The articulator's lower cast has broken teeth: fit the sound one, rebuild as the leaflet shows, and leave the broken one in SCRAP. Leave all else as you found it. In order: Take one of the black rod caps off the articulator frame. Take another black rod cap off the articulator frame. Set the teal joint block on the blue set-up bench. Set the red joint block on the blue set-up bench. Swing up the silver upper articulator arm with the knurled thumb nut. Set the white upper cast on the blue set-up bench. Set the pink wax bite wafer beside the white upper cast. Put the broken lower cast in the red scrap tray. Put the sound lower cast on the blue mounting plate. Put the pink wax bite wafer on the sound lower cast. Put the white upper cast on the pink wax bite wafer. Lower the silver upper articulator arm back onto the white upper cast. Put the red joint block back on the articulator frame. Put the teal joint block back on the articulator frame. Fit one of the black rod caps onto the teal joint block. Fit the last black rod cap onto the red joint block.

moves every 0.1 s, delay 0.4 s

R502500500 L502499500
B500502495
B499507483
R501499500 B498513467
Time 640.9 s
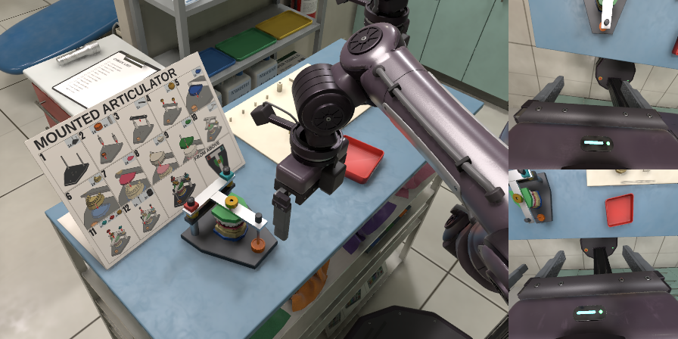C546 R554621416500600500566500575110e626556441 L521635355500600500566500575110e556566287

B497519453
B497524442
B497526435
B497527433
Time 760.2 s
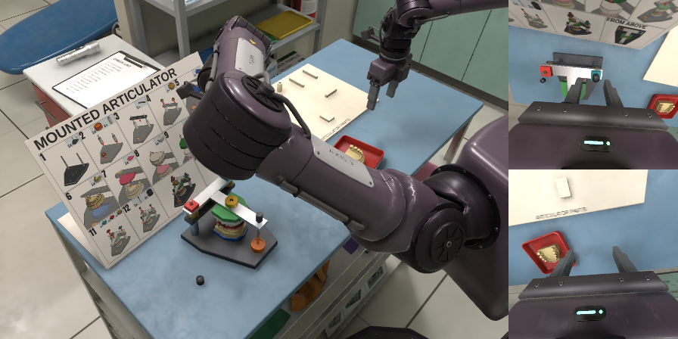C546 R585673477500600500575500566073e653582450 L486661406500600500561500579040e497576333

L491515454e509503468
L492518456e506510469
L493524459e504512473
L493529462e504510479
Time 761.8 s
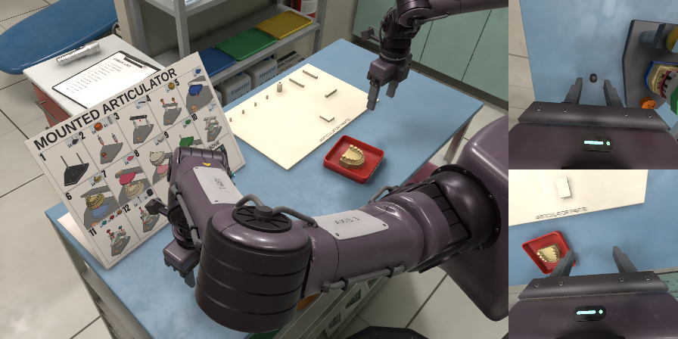C546 R585673477500600500575500566073e653582450 L475692361500600500562500578040e501586300

L501511499
L502505499500500500500
hold
L501499500
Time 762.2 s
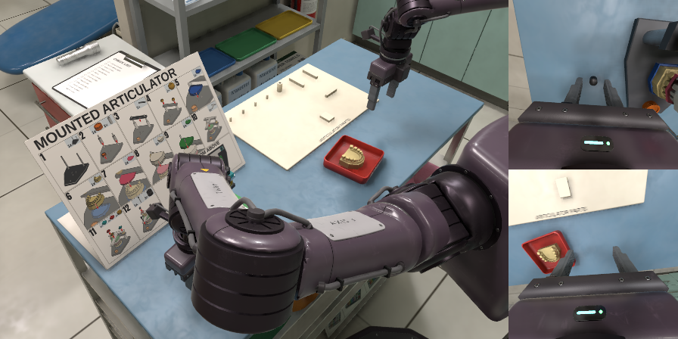C546 R585673477500600500575500566073e653582450 L475697361500600500562500579040e499589301

hold
L501499499500500500460
L501499499
hold
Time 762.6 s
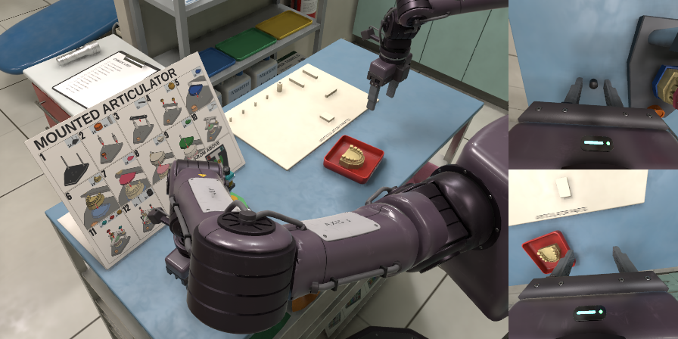C546 R585673477500600500575500566073e653582450 L475698361500600500562500579040e498589301

hold
hold
hold
L501498499
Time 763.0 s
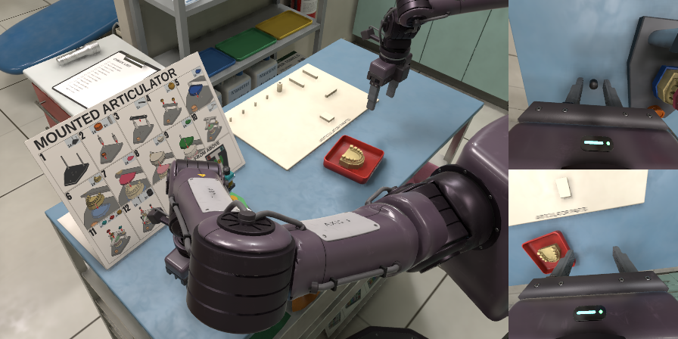C546 R585673477500600500575500566073e653582450 L475698361500600500562500579023e498589301

L501491499
L501483500
L501473503
L501465506
L499461513e502492506
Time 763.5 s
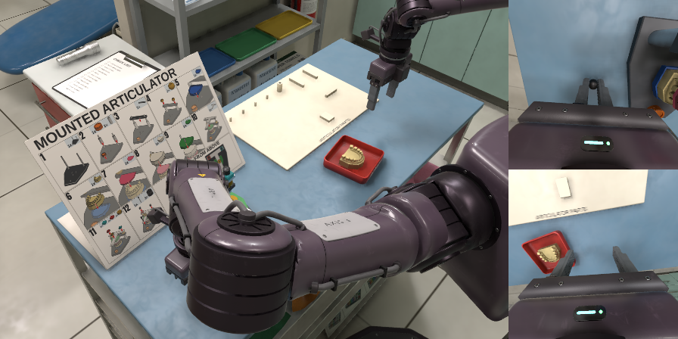C546 R585673477500600500575500566073e653582450 L475698361500600500562500579015e499589301

L497460520e499490512
L496461526e499483522
L496464530e498481528
L496471532e495485530
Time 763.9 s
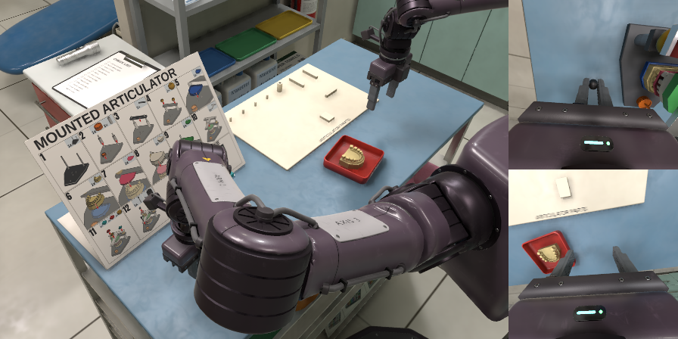C546 R585673477500600500575500566073e653582450 L474685363500600500562500579015e502584301

L496478532
L496486529
L497494524
L498501515
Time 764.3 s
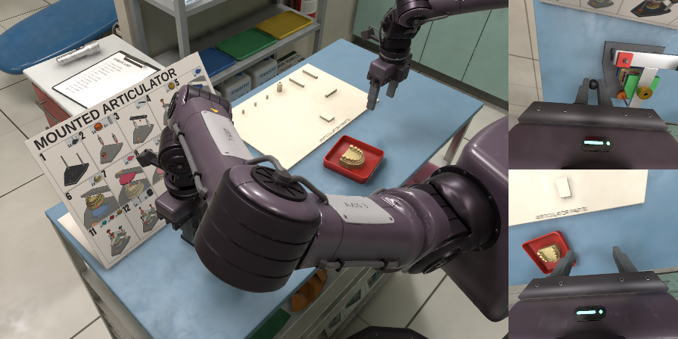C546 R585673477500600500575500566073e653582450 L472669375500600499562500579015e501577311

L500505507
L501503501
L501501499
hold
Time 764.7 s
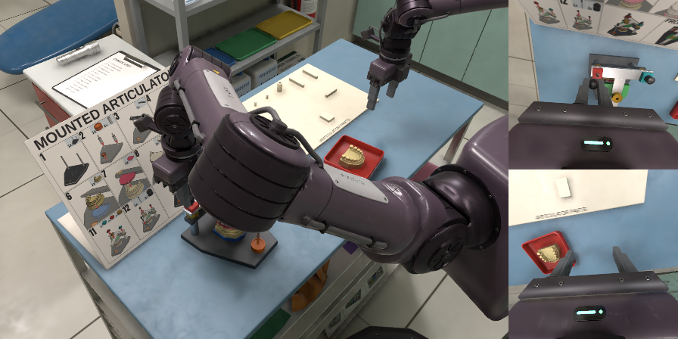C546 R585673477500600500575500566073e653582450 L470664388500600499562500578015e499575321

hold
L502500500500499500500
L502502499
L502504499
